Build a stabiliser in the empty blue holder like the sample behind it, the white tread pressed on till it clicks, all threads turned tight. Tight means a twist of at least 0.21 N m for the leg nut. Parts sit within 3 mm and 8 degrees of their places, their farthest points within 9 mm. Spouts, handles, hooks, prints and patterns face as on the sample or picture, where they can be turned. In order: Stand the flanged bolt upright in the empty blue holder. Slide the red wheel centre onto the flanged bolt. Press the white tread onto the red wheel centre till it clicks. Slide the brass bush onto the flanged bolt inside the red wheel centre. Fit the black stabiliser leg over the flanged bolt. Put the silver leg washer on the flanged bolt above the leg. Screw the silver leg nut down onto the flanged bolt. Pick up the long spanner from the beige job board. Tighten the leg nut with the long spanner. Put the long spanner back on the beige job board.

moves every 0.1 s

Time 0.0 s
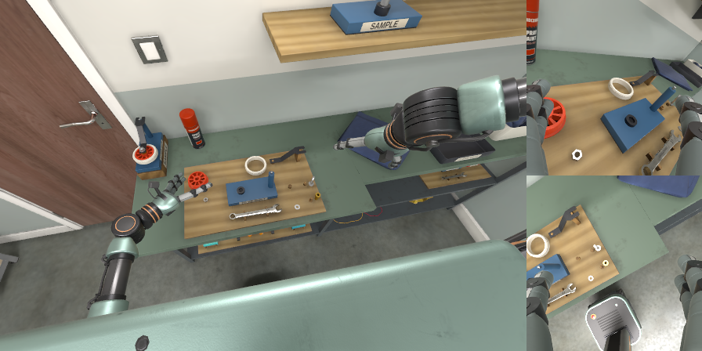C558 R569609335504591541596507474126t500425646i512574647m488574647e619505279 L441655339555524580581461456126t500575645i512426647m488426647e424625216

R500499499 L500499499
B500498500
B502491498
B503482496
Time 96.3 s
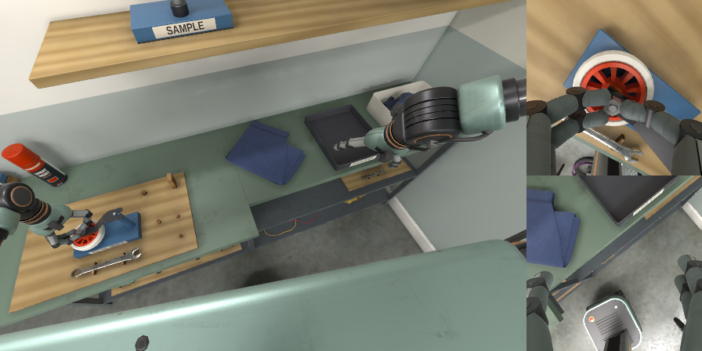C558 R569609335504591541596507474126t500425646i512574647m488574647e619505279 L358663297500600500558500582010t500515630i512489631m488488631e381598221

L501499498500504500500t500497497i500502498m500503498
L501499498500515500500t500493496i500502498m500505498
L500499499500529500500t500495498m500503499
L500499499500543500500m500503499
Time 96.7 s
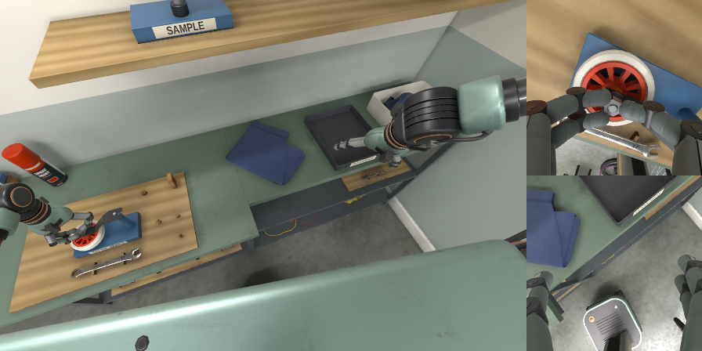C558 R569609335504591541596507474126t500425646i512574647m488574647e619505279 L358663297500600500574500567008t500513629i512489630m488488630e381598221

L501499499500553501500m500504499
L501499499500556501500t500496498
L500499499500557500500t500495497i500504498m500505498
L500499499500558500500
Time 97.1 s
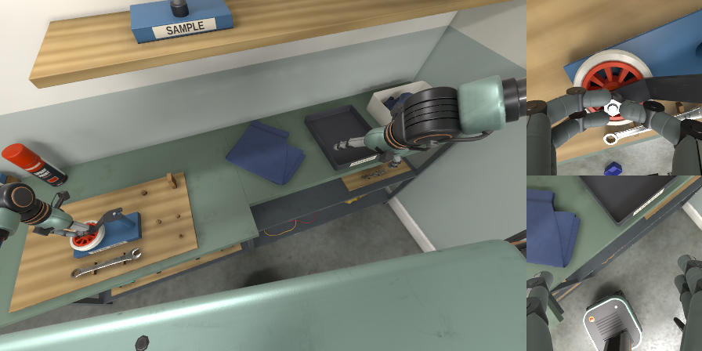C558 R569609335504591541596507474126t500425646i512574647m488574647e619505280 L358663297500600500599500483008t500513629i512489630m488488631e381598221

L500499499500558500500t500494497
L500499499500559500500i500505498m500506497
L500499499500558500500
L500499499500558500500
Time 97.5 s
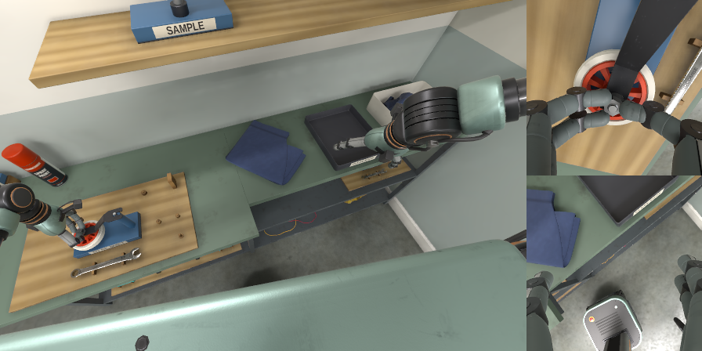C558 R569609335504591541596507474126t500425646i512574647m488574647e619505279 L358663297500600500551500414007t500513629i512489630m488489631e381598221

L500499499500557500500
L500499499500557500500
L500499499500558501500
L500499499500558501500
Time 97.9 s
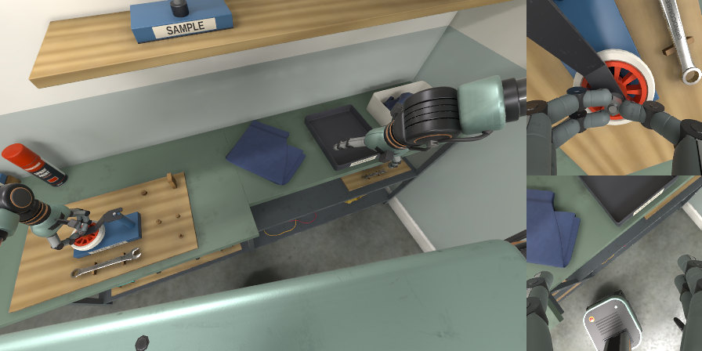C558 R569609335504591541596507474126t500425646i512574647m488574647e619505279 L358663297500600500468500405007t500513629i512489630m488489631e381598221

L500499499500558500500
L500499499499557500500
L500499499500558501500
L500499500500558501500
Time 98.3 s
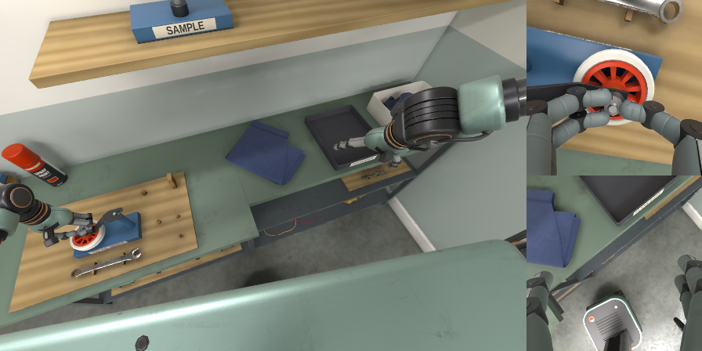C558 R569609335504591541596507474126t500425646i512574647m488574647e619505279 L358663297500600500413500451007t500513629i512489630m488489631e381598221

L500499499500559500500
L500499499500558500500
L500499499500557501500
L501499500500557501500
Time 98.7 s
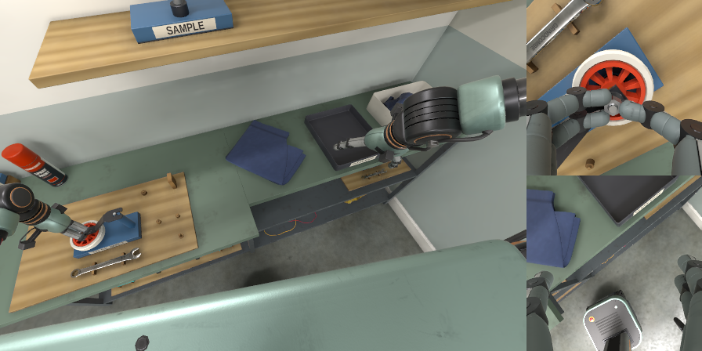C558 R569609335504591541596507474126t500425646i512574647m488574647e619505279 L357663297500600500410500544007t500513629i512489631m488489631e381598221

L501499500500557500500
L501499499500549500500
L500499499500538501500
L500499499500521501500t500495498i500504497m500505497
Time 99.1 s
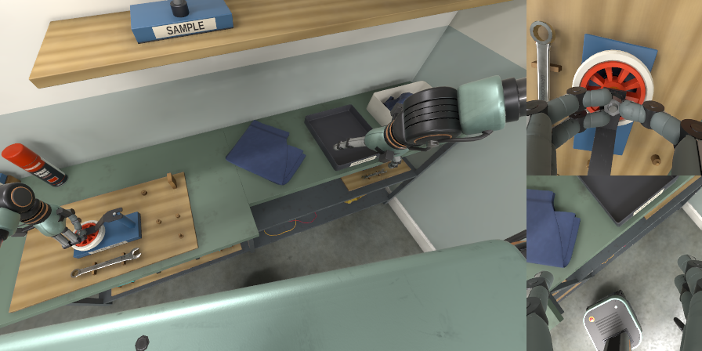C558 R569609335504591541596507474126t500425646i512574647m488574647e619505279 L357663297500600500454500589007t500513629i512489631m488489631e382598221

L501499499500507500500t500496499i500504498m500504498
hold
Lt500496498
Lt500497498i500503498m500503498
L500499499500499500500t500499499i500501499m500501499
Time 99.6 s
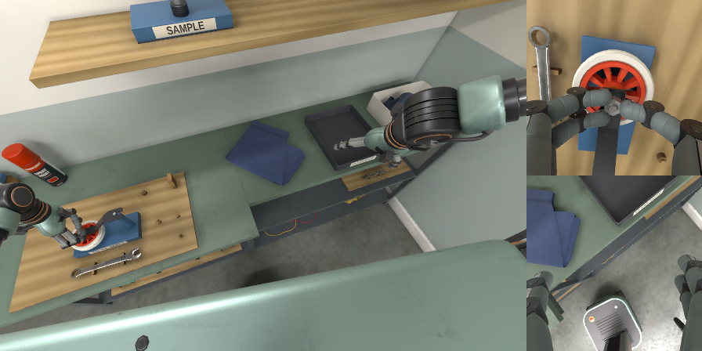C558 R569609335504591541596507474126t500425646i512574647m488574647e619505279 L358663297500600500457500590008t500514630i512489631m488489631e382598221

Lt500501500i500499500m500499500
L500499499500498500500t500502500i500498500m500498500
L501499499500496500500t500503500i500496500m500497500
L501499499500485500500t500503500i500497500m500497500
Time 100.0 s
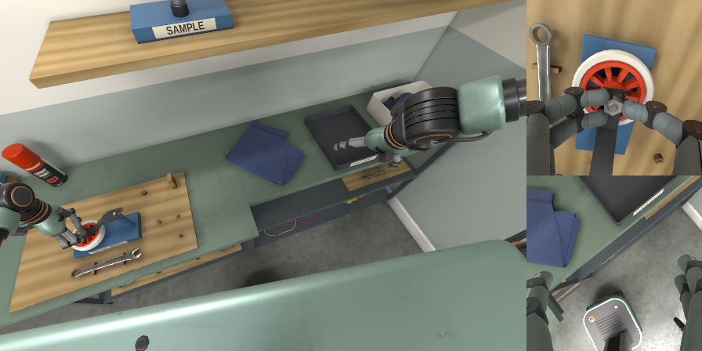C558 R569609335504591541596507474126t500425646i512574647m488574647e619505279 L358663297500600500451500587013t500516630i512487631m488486631e382599221

L500499499500471500500t500502500
L500499498501457500500i500498500
L500498498501446500500t500499500i500499500
L500498499500442500500
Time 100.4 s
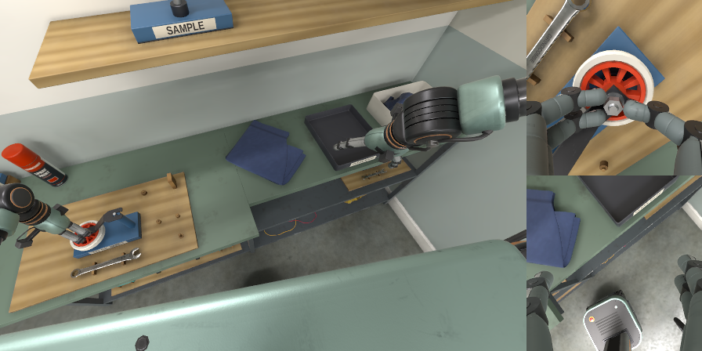C558 R569609335504591541596507474126t500425646i512574647m488574647e619505279 L357663297500600500407500537016t500517630i512485631m488484631e381598221

L500498499500443500500
L501499499500442500500
L501499499500441500500
L501498499500443500500
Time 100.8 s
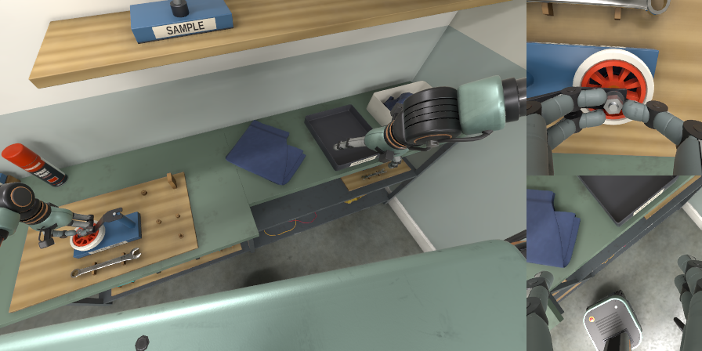C558 R569609335504591541596507474126t500425646i512574647m488574647e619505279 L358663297500600500411499454015t500516630i512485631m488484631e381598221

L500498498501441500500
L500499499501442500500
L501499499500441499500
L501499499500441499500
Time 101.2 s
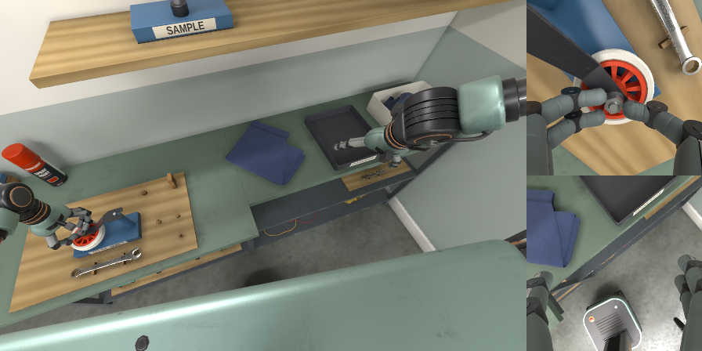C558 R569609335504591541596507474126t500425646i512574647m488574647e619505280 L358663297500600500476500403015t500516630i512485631m488484631e381598221

L501499499500442500500
L501499499500441500500
L501499499501442500500
L500499499501442500500
